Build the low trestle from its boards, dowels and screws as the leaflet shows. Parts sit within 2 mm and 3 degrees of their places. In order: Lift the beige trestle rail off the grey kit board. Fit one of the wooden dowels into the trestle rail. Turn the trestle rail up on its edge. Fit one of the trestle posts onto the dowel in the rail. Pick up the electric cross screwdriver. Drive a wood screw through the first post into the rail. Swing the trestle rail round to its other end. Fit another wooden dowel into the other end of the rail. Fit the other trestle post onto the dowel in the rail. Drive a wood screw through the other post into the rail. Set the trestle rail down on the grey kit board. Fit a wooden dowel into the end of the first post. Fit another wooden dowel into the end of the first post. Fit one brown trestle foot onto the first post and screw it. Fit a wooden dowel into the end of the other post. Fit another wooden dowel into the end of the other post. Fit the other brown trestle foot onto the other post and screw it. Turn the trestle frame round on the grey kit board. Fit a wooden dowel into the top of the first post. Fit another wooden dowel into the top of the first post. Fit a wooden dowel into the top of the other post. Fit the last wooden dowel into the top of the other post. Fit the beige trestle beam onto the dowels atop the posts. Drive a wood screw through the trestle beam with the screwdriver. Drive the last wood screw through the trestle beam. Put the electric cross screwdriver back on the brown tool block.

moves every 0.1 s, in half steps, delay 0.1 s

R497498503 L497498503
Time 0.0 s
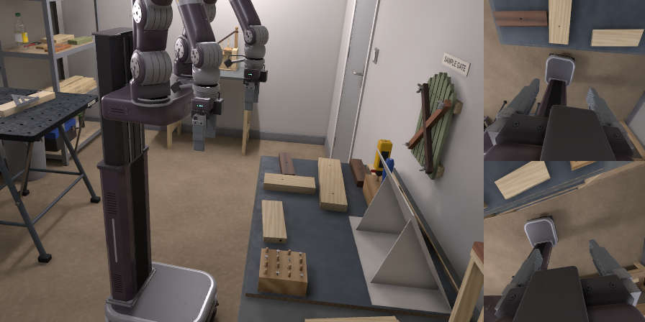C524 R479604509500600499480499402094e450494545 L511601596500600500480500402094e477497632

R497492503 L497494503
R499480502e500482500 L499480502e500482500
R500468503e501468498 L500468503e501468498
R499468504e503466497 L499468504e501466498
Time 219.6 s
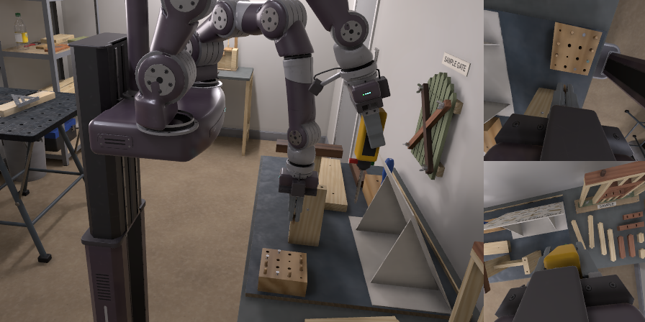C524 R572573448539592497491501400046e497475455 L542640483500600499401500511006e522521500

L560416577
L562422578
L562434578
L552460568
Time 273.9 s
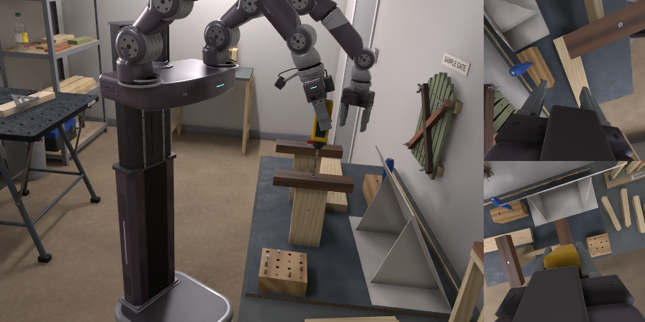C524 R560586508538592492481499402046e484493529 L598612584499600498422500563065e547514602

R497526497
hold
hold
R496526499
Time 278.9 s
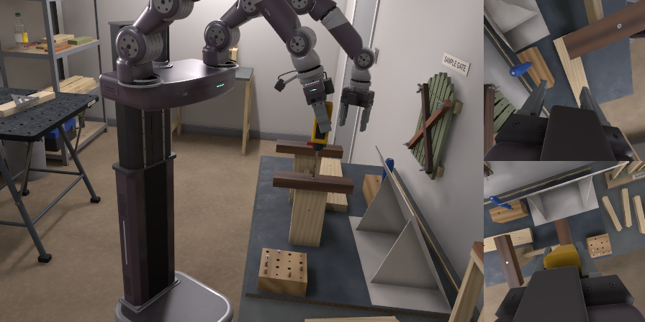C524 R560588508539592492481499402046e484494529 L598610582500600498422501563065e546512602

R470436449500514497500 L427454422476492482506
R451456422498520499500 L415466415469486475500
R443484402500524500500 L412482415463480470504
R444508394500524500500 L417498419464476468500
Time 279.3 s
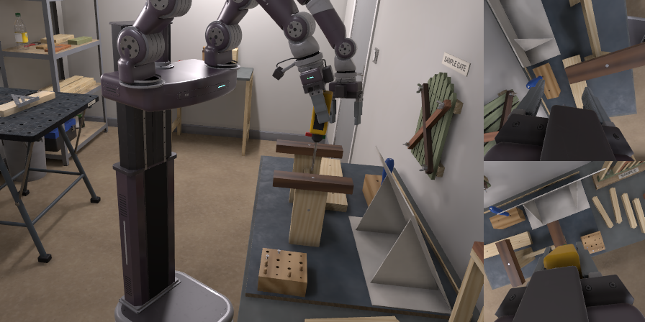C524 R555578498538592489472500404046e478488527 L585602566514598483420521556075e532499599

R451518398499522502500 L425508428468470467505
R457522409499522502500 L428518437472466465500
R460518425498520499500 L426524442476464460505
R472510454498512499500e493506481 L427526449480464456500e430556452
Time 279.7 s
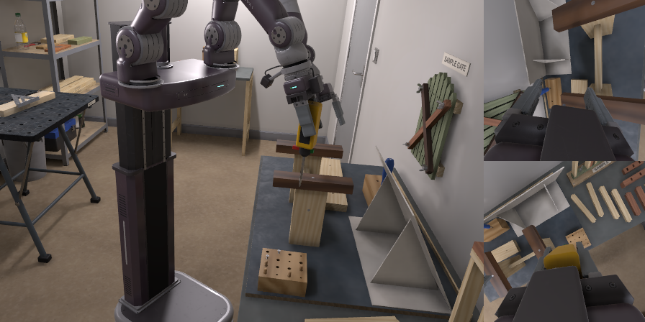C524 R545581476535592483457500410046e475490518 L569604550542585467420552531084e513500597

R486504482e502506489 L432528456484466454504
Re505504497 L441532464490470451500
L447532472495472448500
L453534480498476445500
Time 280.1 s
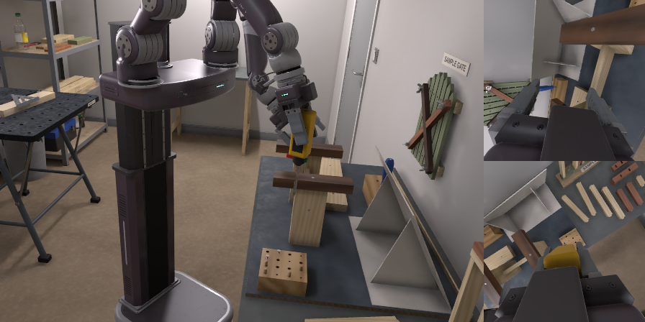C524 R541583470535592481452500412046e474491515 L555610539574561474438578505093e500513583

L455534487501482442500
L463536497501486442500
L472538507502490443500
L492542525503494454500
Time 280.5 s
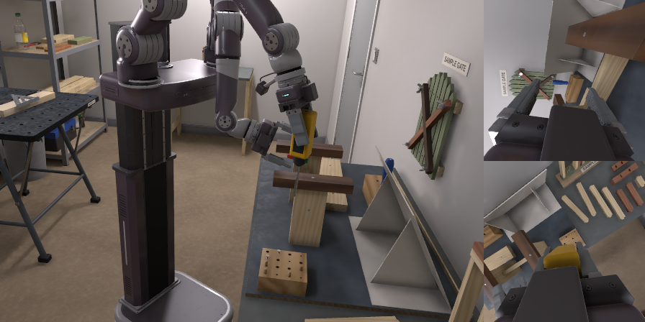C524 R541583470535592481452500412046e474491515 L546617535596526487473596498093e488539567

L508542539504498466500
L514530536502500480500
hold
hold
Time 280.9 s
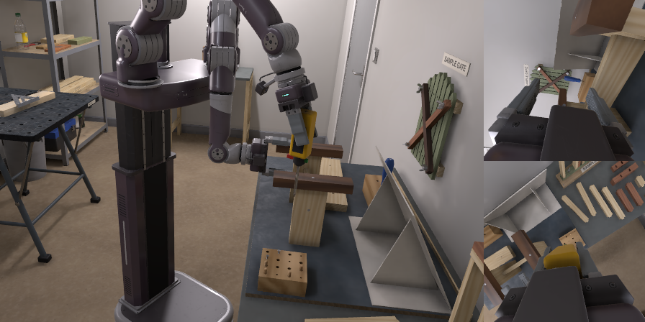C524 R541583470535592481452500412046e474491515 L546626540600500491500600500093e486560565

hold
hold
hold
R502496504
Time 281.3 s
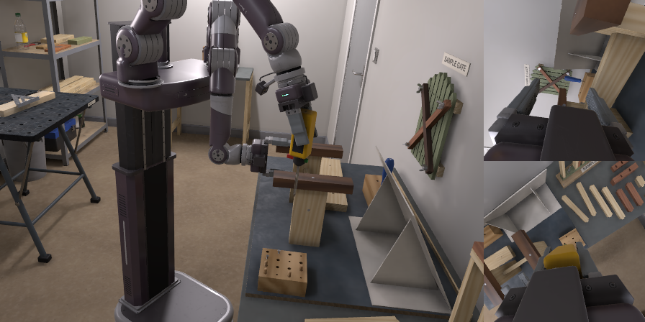C524 R541583470535592481452500412046e474491515 L546626541600500490500600500093e486560565

R502496507 L505500504
R502496507
hold
hold
